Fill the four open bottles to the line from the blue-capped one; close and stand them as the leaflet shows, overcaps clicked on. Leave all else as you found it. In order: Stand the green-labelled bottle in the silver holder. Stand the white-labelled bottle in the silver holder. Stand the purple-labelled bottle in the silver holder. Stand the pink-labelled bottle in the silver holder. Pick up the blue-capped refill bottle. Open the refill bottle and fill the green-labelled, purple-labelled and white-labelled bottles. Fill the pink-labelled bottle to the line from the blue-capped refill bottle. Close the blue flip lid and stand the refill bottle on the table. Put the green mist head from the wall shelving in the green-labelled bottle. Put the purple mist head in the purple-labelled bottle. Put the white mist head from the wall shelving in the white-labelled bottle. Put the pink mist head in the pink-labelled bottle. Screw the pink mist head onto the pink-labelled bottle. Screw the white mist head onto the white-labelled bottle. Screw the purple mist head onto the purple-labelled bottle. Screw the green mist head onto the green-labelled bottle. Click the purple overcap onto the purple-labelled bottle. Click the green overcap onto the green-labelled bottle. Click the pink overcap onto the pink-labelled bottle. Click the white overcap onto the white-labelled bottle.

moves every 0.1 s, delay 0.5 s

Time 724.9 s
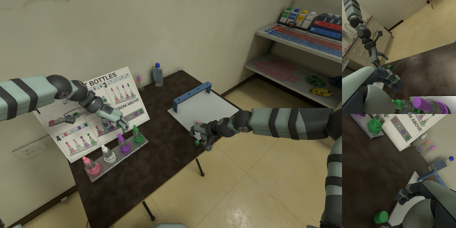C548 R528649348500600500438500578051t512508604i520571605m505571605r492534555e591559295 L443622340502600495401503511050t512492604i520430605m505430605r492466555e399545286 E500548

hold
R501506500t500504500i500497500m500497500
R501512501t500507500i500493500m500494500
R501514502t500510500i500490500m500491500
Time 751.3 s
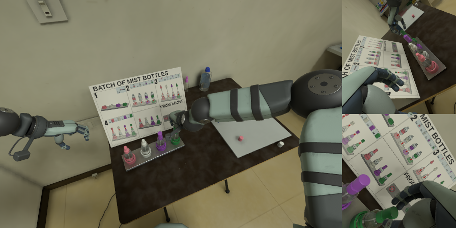C548 R502628350500600510461491591030t513518604i519560605m505561605r492536548e566543301 L413614319502600499426501432050t512492604i520430605m505430605r492466555e371568243 E500548

R565520502498481499500 L499500499
R565519502498482499500e524517484
R566519502498482499500e517518490
R565519501498482499500
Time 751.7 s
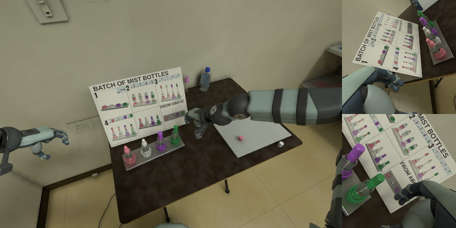C548 R524629351499600507443494582050t512508604i519570605m505571605r492534554e588545293 L402611312500600500450500413050t512492604i520430605m505430605r492466555e371581236 E500548

R563519501498483499500
R551515501499486500500
R538511501499489500500
R520505500499494499500
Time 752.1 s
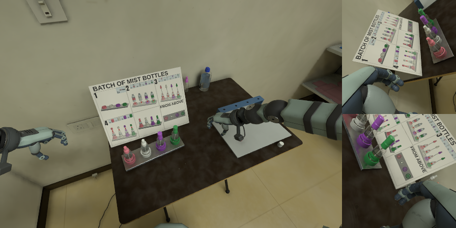C548 R552638352499600503423497564050t512508604i519571605m505571605r492534555e603553284 L402611312500600500450500413050t512492604i520430605m505430605r492466555e371581236 E500548

R506501499
hold
hold
hold
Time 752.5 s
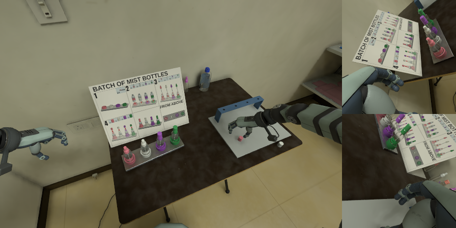C548 R578646353499600501410499544050t512508604i519571605m505571605r492534555e604560284 L402611312500600500450500413050t512492604i520430605m505430605r492466555e370581235 E500548

hold
hold
R499500500
hold
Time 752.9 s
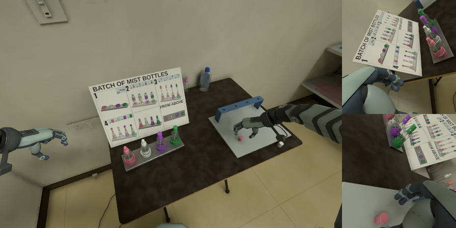C548 R583648353500600500408500539050t512508604i519571605m505571605r492534555e604561286 L402611312500600500450500413050t512492604i520430605m505430605r492466555e370581236 E500548

hold
hold
hold
hold
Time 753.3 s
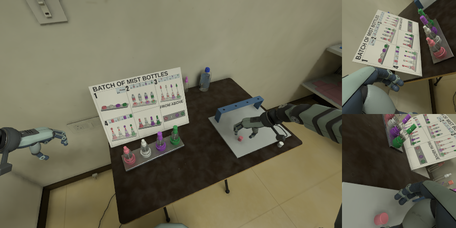C548 R583648353500600500408500539050t512508604i519571605m505571605r492534555e604561285 L402611312500600500450500413050t512492604i520430605m505430605r492466555e370581235 E500548

hold
hold
hold
hold
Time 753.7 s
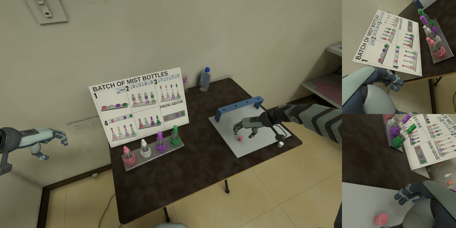C548 R583648353500600500408500539050t512508604i519571605m505571605r492534555e603562286 L402611312500600500450500413050t512492604i520430605m505430605r492466555e370581236 E500548

hold
hold
hold
hold
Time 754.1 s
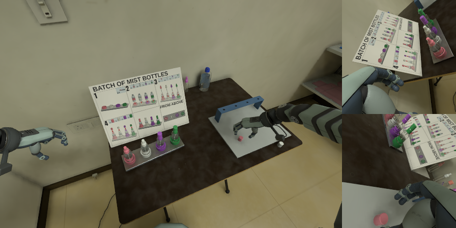C548 R583648353500600500408500539050t512508604i519571605m505571605r492534555e603562286 L402611312500600500450500413050t512492604i520430605m505430605r492466555e370581236 E500548

hold
hold
hold
hold
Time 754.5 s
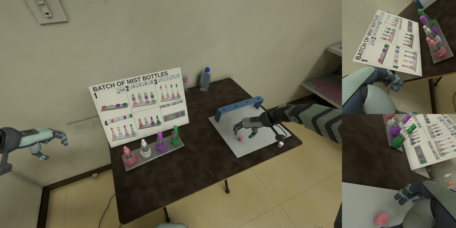C548 R583648353500600500408500539050t512508604i519571605m505571605r492534555e603562286 L402611312500600500450500413050t512492604i520430605m505430605r492466555e370581236 E500548

hold
hold
R501506500t500502500i500499500m500499500
R502512501t500505500i500496500m500496500
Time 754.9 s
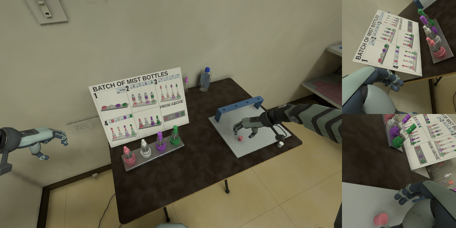C548 R583648353500600500408500539050t512508604i519571605m505571605r492534555e603562286 L402611312500600500450500413050t512492604i520430605m505430605r492466555e370581236 E500548

R502514502t500508500i500493500m500493500
R501512502t500510500i500490500m500490500
R501510501t500511500i500489500m500489500
R501509500t500510500i500489500m500489500
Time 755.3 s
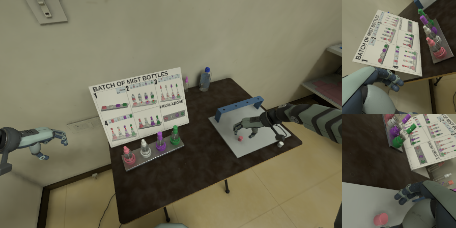C548 R583648353500600500408500539050t512508604i519571605m505571605r492534555e603562286 L402611312500600500450500413050t512492604i520430605m505430605r492466555e370581236 E500548

R500508499t500510500i500489500m500489500
R500505499t500509500i500494500m500495500
R500502499t500503500i500495500m500495500
Rt501504498i500497499m500498499
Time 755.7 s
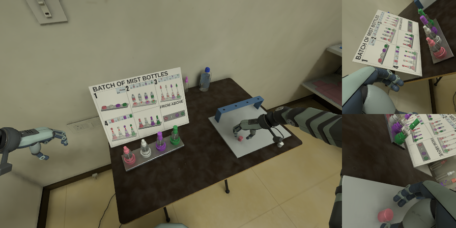C548 R583654355500600499408500539033t513517604i519562605m505562605r492534555e602567288 L402611312500600500450499413050t512492604i520430605m505430605r492466555e370581235 E500548

Rt501510496i499494498m500495498r500500498
Rt502516495i499492497m499494497
Rr500500498
Rt501516495i499492497m500493497r500500498
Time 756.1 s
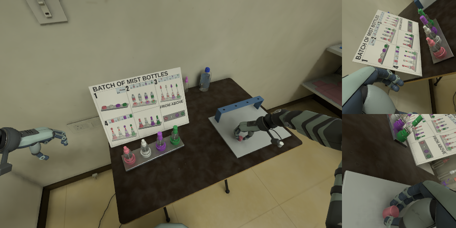C548 R584657355500600500408500539015t512525605i520553606m505552605r492534555e602568289 L402611312500600500450500413050t512492604i520430605m505430605r492466555e370581236 E500548

Rt501515495r500500498
R500498499r500500498
R497487498
R491474497t502515495r500500498
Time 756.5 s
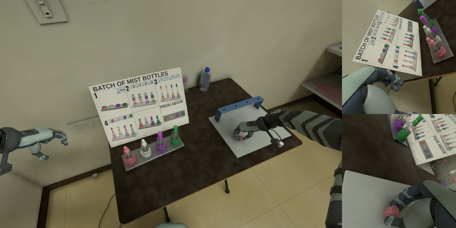C548 R584657355500600500408500539013t513525604i520551606m505551605r492534554e602568289 L402611312500600500450500413050t512492604i520430605m505430605r492466555e370581236 E500548

R473467493
R454466488
R444468486r500501498e499476493
R441469485
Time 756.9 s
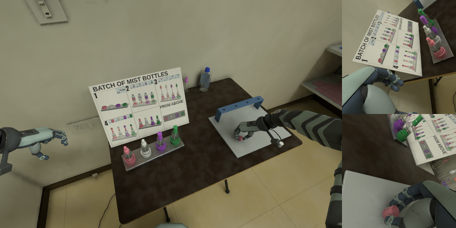C548 R583657355500600500408500539013t512526604i521551605m506551605r492534551e602568289 L402611312500600500450499413050t512492604i520430605m505430605r492466555e370581236 E500548

R439470485
R439471485
R439474485i498492497r500501499
R438476485
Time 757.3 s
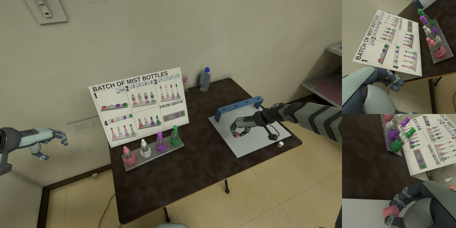C548 R572645352500600500408500539013t513526604i521551605m506551605r492534549e602557286 L402611312500600500450499413050t512492604i520430605m505430605r492466555e370581236 E500548

R438480485e474487514
R436483485500500500500e469489517
R436489484e463491519
R435493484e458492519
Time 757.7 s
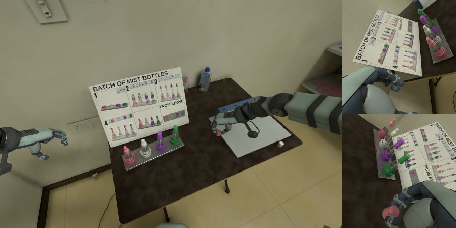C548 R546632346500600500408500539013t513526604i521551605m506551605r492535548e599548285 L402611312500600499450499413050t512492604i520430605m505430605r492466555e370581236 E500548

R435497484e453496519
R434500485e449499518
R435504485e446502516
R436506485501500500500e444505512 L501499499
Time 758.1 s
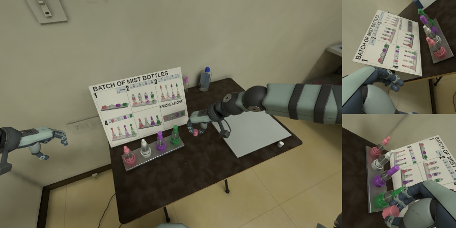C548 R515622339500600500408500539013t513526604i520551605m506551605r492536547e584540292 L402611312500600500450500413050t512492604i520430605m505430605r492466555e370581236 E500548

R437507485e443508508
R439506486e444511504
R452504488e455510500
R466504491e467509499
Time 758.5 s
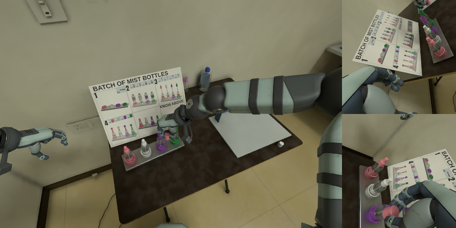C548 R486621333500600499408500539013t513526604i520551605m506551605r492536547e562539300 L402611312500600499450499413050t512492604i520430605m505430605r492466555e371581236 E500548

R483501495
Rt503515495
hold
hold
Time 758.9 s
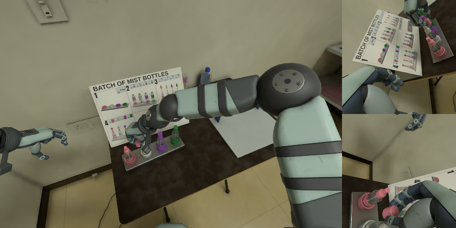C548 R461624327500600499408501539013t513526604i520551605m506551605r492536547e544541302 L402611312500600499450499413050t512492604i520430605m505430605r492466555e371581236 E500548

hold
hold
hold
R502499499
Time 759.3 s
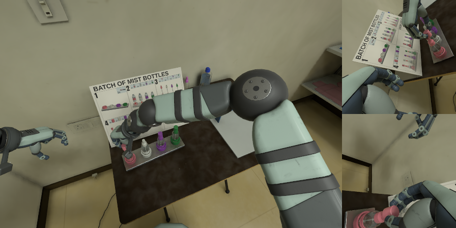C548 R452625325500600499408500539013t513526604i520551605m506551605r492536547e536543301 L402611312500600500450500413050t512492604i520430605m505430605r492466555e371581236 E500548

hold
hold
hold
hold
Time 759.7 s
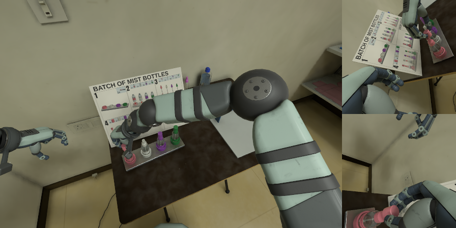C548 R452625325500600499408500539013t514526604i520551605m506551605r492536547e536543301 L402611312500600500450500413050t512492604i520430605m505430605r492466555e371581236 E500548

hold
hold
hold
hold
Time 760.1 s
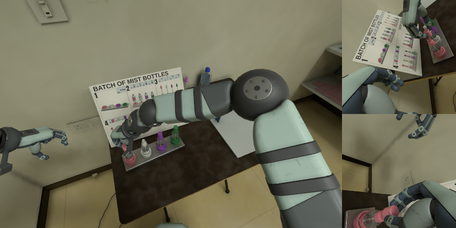C548 R452625325500600499408500539013t514526604i520551605m506551605r492536547e536543301 L402611312500600500450500413050t512492604i520430605m505430605r492466555e371581236 E500548

hold
hold
hold
hold
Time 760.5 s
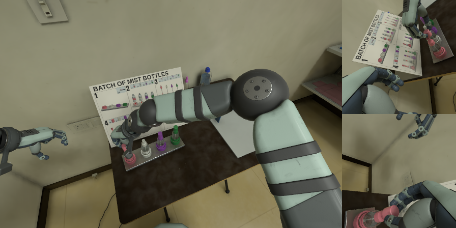C548 R452625325500600499408500539013t514526604i520551605m506551605r492536547e536543301 L402611312500600500450500413050t512492604i520430605m505430605r492466555e371581236 E500548

hold
hold
hold
hold
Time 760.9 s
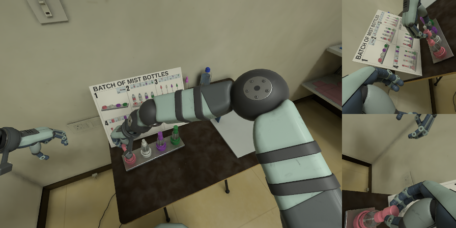C548 R452625325500600499408500539013t514526604i520551605m506551605r492536547e536543301 L402611312500600500450500413050t512492604i520430605m505430605r492466555e371581236 E500548

hold
R500499501
R500498504
R500499503
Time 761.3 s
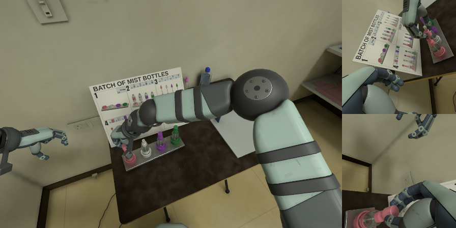C548 R452625325500600499408500539013t514526604i520551605m506551605r492536547e536543301 L402611312500600500450500413050t512492604i520430605m505430605r492466555e371581236 E500548

R500501501
R500502500
R501503499
R501505499t501515495
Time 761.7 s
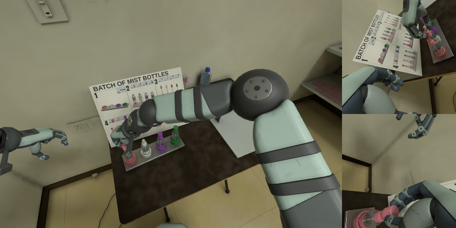C548 R452625325500600500408500539013t514526604i520551605m506551605r492536547e536543301 L402611312500600500450500413050t512492604i520430605m505430605r492466555e371581236 E500548

R501505499
R501505499500500500500
R501505499
R501505499
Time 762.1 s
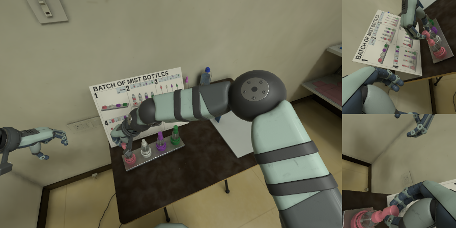C548 R451625326500600499408500539013t514526604i520551605m506551605r492536547e535544301 L402611312500600500450500413050t512492604i520430605m505430605r492466555e371581236 E500548

R502506499
R502506499
R501505499
R501501499
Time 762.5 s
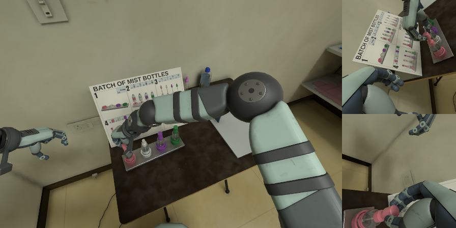C548 R451628327500600499408500539013t513526604i520551605m506551605r492536547e535545302 L402611312500600500450500413050t512492604i520430605m505430605r492466555e371581236 E500548

R501501498
R501501498
R501501499
R501502500
